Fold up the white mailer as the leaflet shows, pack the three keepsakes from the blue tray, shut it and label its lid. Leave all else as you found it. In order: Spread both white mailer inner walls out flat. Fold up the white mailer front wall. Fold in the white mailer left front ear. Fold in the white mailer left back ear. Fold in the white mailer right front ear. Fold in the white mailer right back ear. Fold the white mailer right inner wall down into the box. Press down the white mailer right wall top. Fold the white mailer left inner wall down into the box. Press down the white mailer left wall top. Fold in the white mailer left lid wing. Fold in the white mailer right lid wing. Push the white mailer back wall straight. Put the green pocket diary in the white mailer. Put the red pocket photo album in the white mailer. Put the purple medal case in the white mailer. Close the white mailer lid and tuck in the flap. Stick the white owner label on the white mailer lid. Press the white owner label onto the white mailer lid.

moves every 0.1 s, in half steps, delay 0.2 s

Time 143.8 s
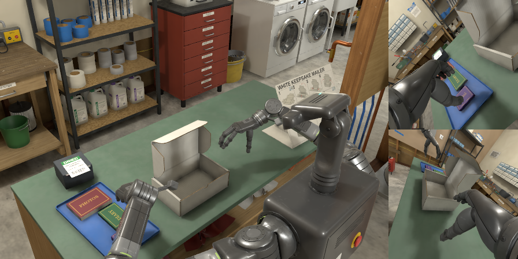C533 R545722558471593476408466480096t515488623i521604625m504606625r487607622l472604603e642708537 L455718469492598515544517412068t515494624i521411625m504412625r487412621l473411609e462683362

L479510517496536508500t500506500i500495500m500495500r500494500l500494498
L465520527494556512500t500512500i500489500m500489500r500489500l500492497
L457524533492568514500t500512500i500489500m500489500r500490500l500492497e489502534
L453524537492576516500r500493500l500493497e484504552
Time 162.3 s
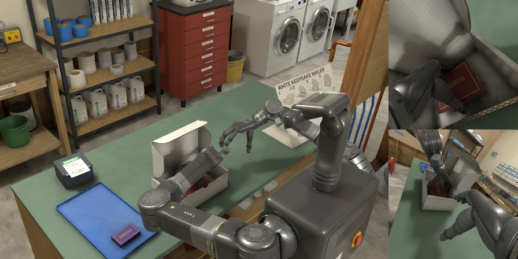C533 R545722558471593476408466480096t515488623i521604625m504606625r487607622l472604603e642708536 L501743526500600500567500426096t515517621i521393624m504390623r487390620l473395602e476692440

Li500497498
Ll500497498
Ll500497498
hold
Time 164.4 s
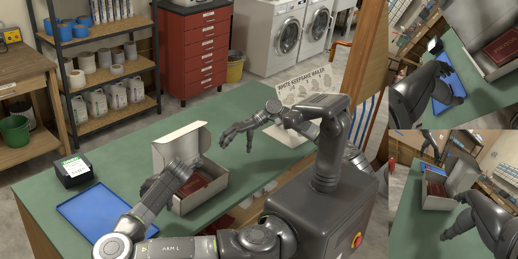C533 R545722558471593476408466480096t515488623i521604625m504606625r487607622l472604603e642708537 L472721477500600500567500426071t515494625i521405626m504410625r488409621l472407607e456681389

L395542457500490500500
L423530470
L460514485
L486504494500498502500
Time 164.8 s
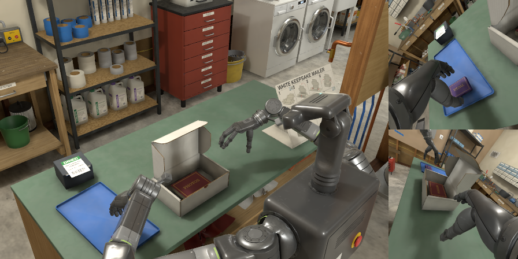C533 R545722558471593476408466480096t515488623i521604625m504606625r487607622l472604603e642708537 L450729467500600500572500430073t515497624i521409626m504409625r487409621l472407607e459683371

Lt500500501
L504498500
hold
hold
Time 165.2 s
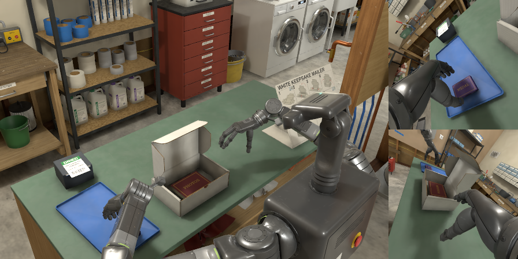C533 R545722558471593476408466480096t515488623i521604625m504606625r487607622l472604603e642708537 L446730466500600500572500431074t515498624i521409626m504409625r487409621l472407607e459683369

hold
L502498498
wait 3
L502512498
L502530498
L502554498
L500566498e502516502
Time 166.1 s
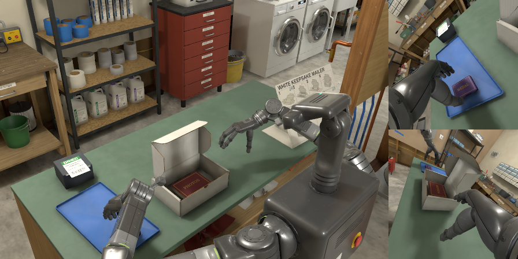C533 R545722558471593476408466480096t515488623i521604625m504606625r487607622l472604603e642708537 L446731466500600500572500431074t515498625i521409626m504409625r487409621l472407607e459684369

L502562498
L502544500t500499500i500501500m500503500r500503500l501508502
L502524500t500494500i500507500m500508500r500509500l501514502
L500510498t500490500i500510500m500512500r500512500l500511501
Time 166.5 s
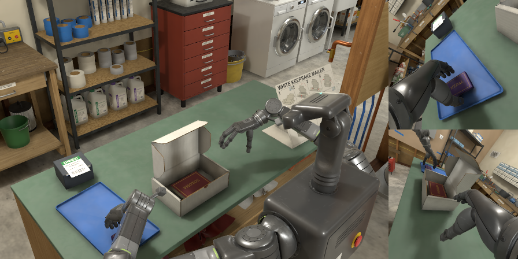C533 R545722558471593476408466480096t515488623i521604625m504606625r487607622l472604603e642708537 L446742466500600500572500431074t515497625i521409626m504409625r487409621l472407607e460687370

L500502498t500490500i500510500m500512500r500512500
Lt500491500i500510500m500505500r500505500l500503500
Lt500498500i500505500m499500500r500504500
Lt500501500i500500499m500501500r500501500l500504500
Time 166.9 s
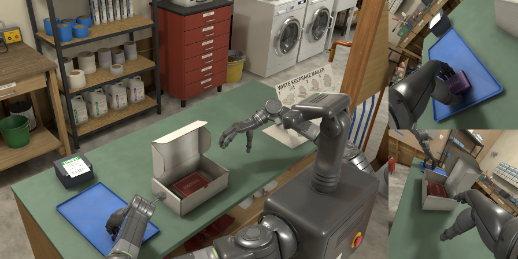C533 R545722558471593476408466480096t515488623i521604625m504606625r487607622l472604603e642708537 L446746466500600500572500431058t515490625i521417626m504419625r488419622l473420609e460688370

Lt501490499i500505499m500504499r500502500
L502482498t501478496i500510498m501507498r500502500
L502454498t502471494i500514498m500508498r500504499
L512416506500502500500
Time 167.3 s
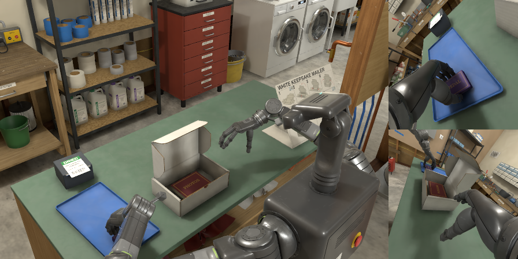C533 R545722558471593476408466480096t515488623i521604625m504606625r487607622l472604603e642708537 L446746466500600500572500431051t515488625i521422625m504422625r487423622l472424609e460688370

L529386519t501471494i499518497m500512498l500504500
L561384542500506500500t500472494e485464546
L594410565500510500500
L618444583500512500500t500473495i500516498m501510498
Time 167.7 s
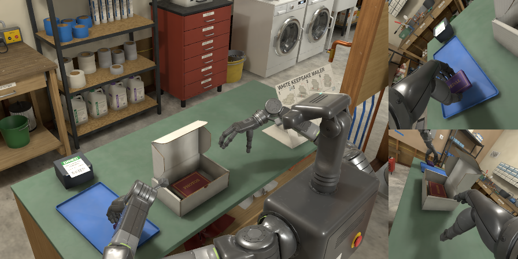C533 R545722557471593476408466480096t515488623i521604625m504606625r487607622l472604603e642708537 L450730468500600500572500430048t516486624i521422625m504423625r487424621l472426609e459685371

L627466594500510500500t500475495i500514498m501509498
L623482600t499477496i500513498
L621494602t499479496i500512498m500508498r501502500e518500655
L619500604t499480497i500511498e531498655
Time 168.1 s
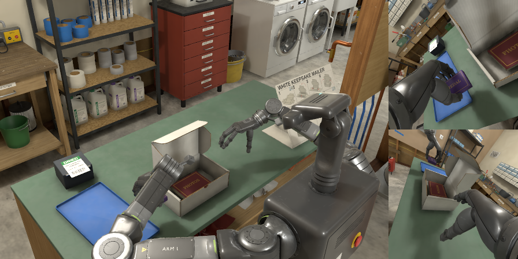C533 R545722558471593476408466480096t515488623i521604625m504606625r487607622l472604603e642708537 L471720484500600500567500426049t516487625i521423626m504423625r487424621l472428609e456682389

L619504606t499481497m500507498e546498653
L609504611e560504648
L589506619e568502634
L553506612t500479497e563498604
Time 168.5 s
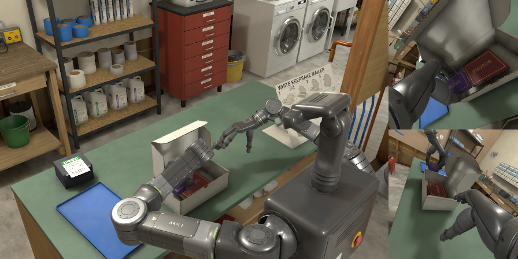C533 R545722558471593476408466480096t515488623i521604625m504606625r487607622l472604603e642708536 L494720504500600500567500426049t515487625i521423625m504423625r488424621l472428609e462682419

L511506592
L484502556
L481500523
Lt501478496m500508498
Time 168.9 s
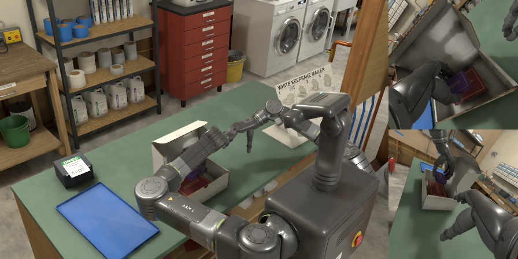C533 R546722558471593476408466480096t515488623i521604625m504606625r487607622l472604603e642708537 L503722523500600499567500426049t515487625i521423625m504423625r488424621l472428609e474681440

hold
hold
hold
Lt501476496i499512498r500503500
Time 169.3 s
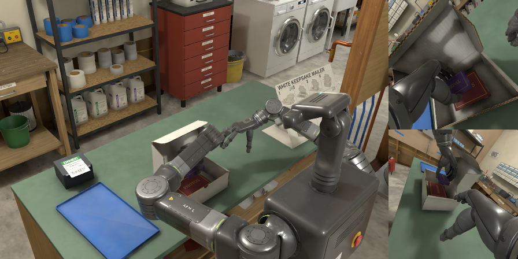C533 R545722558471593476408466480096t515488623i521604625m504606625r487607622l472604603e642708536 L501722526500600500567500426049t515487624i521423625m504423625r488424621l472428609e475682441

hold
L498496496
L498496496
hold
hold
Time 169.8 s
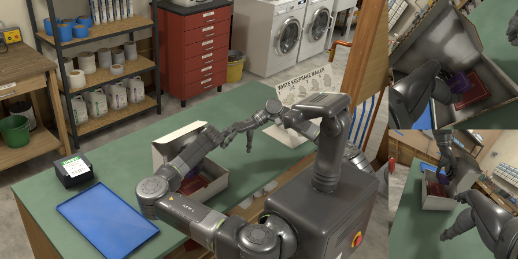C533 R545722558471593476408466480096t515488623i521604625m504606625r487607622l472604603e643708536 L501722526500600500567500426049t515487624i521423625m504424625r488424622l472428609e474682441

L500526496
L500554496
L500576494
L498570496
L500552496
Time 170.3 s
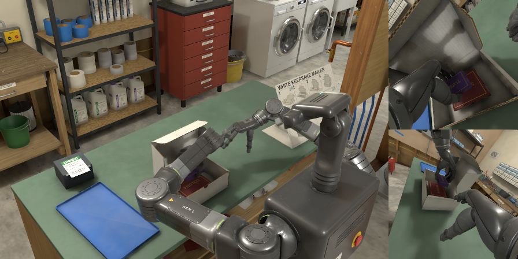C533 R545722558471593476408466480096t515488623i521604625m504606625r487607622l472604603e643708536 L501727526500600500567500426049t515487624i521423625m504424625r488424622l472428609e474684440

L500528498e502510500
L500510498
L500502498t500482498i500509499m501506499
Lt500494500i500503500m500502500r500501500
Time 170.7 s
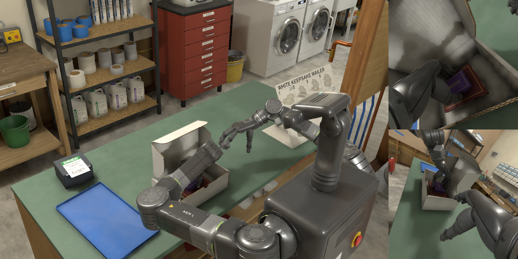C533 R545722558471593476408466480096t515488623i521604625m504606625r487607622l472604603e642708537 L501738526500600500567500426049t515487624i521423625m504424625r488424622l472428609e475690439

L500500496t500501500i500499500m500499500r500499500l500499500
Lt500501500i500499500m500499500r500498500l500498500
Lt500501500i500498500m500498500r500498500l500497500
Lt500502500i500498500m500498500r500497500l500497500
Lt500505500i500494500m500493500r500493500l500493500
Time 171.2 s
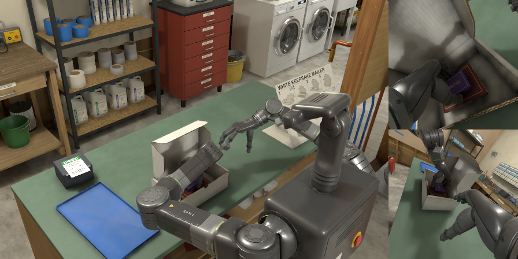C533 R545722558471593476408466480096t515488623i521604625m504606625r487607622l472604603e642708537 L501738526500600500567500426053t515490625i521421626m504422626r488422622l472427609e475690439

Lt500506500i500492500m500491500r500491500l500486500
Lt500503500i500494500m500493500l501490500
L500498498m500497500l501495500
Lt500499500l501499500
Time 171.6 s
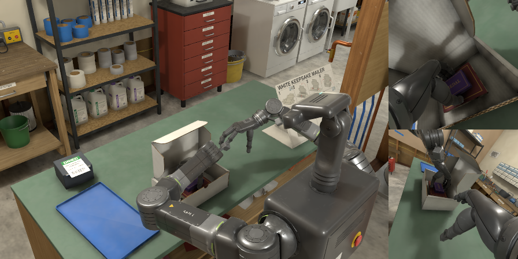C533 R545722558471593476408466480096t515488623i521604625m504606625r487607622l472604603e642708537 L501738526500600500567500426066t515495625i521414626m504414626r488414622l472415610e475690439

Ll500499500
Ll500498500
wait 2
L502470494t500499500m500501500r500501500l500501500
R498498496500498502500 L508438486502500502500t500493500i500503500m500502500
R492506496502488508500 L523398469506500504500t500499500i500501500m500501500
